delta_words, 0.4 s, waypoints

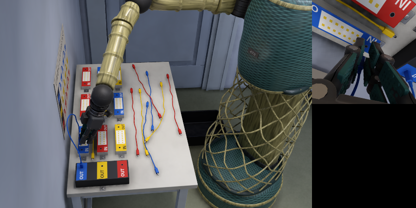R -241 1137 1009, -33 94 -12, 36 1 -93, 11. Camera 1219, 3 68 74, 100 -4 0

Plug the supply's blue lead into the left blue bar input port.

R right 1 down 3 near 1 tipaway 0 close 11
